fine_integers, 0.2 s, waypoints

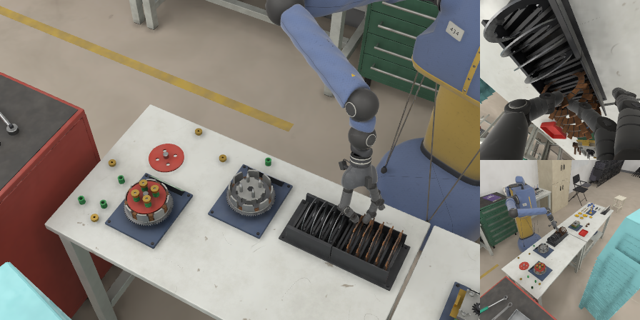R 838 112 132, 30 30 -91, -93 32 -20, 46, tips 0 -5 173, 15 103 172, -15 23 178. Base. Camera 1785 642 1749, -42 -45 -79, -71 71 -3
83769,11158,13167,-16147,21725,849,4579,0,-534,17317,1517,10293,17234,-1517,2297,17774,0,0,0

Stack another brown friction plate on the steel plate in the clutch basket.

83769,11156,13169,-16027,21841,722,2911,0,466,16717,1517,10312,17224,-1517,647,17224,3,1,5
